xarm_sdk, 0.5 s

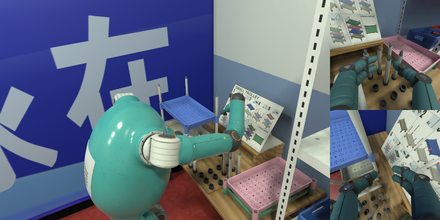R 640 158 923, 29 62 -73, 93 -37 5, 31, tips 0 -25 145, 12 24 147, -12 24 147. L 491 91 766, 80 -51 -33, -53 -85 1, 34, tips 0 26 145, 12 -25 146, -12 -25 147. Base. Camera -152 -852 1660, 31 82 -48, 91 -40 -10
right.set_servo_cartesian([640.0, 157.9, 923.4, 175.9, -42.8, 71.1])
right.set_gripper_position(210)
right.move_thumb(0.0, -24.6, 145.2)
right.move_index(11.5, 23.7, 146.5)
right.move_middle(-11.5, 23.5, 146.7)
left.set_servo_cartesian([491.3, 90.9, 766.1, 178.4, -71.0, -30.8])
left.set_gripper_position(229)
left.move_thumb(0.0, 26.1, 145.3)
left.move_index(11.5, -24.8, 146.4)
left.move_middle(-11.5, -25.1, 146.6)
base.move(0.0, 0.0, 0.0)

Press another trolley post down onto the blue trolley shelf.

right.set_servo_cartesian([639.9, 157.7, 922.7, 176.0, -42.8, 71.0])
right.set_gripper_position(207)
right.move_thumb(0.0, -24.3, 145.2)
right.move_index(11.5, 23.4, 146.6)
right.move_middle(-11.5, 23.2, 146.6)
left.set_servo_cartesian([495.2, 72.4, 705.2, 177.8, -70.7, -31.1])
left.set_gripper_position(226)
left.move_thumb(0.0, 25.4, 144.8)
left.move_index(11.5, -24.9, 146.3)
left.move_middle(-11.5, -25.7, 146.5)
base.move(0.2, 0.1, 0.0)
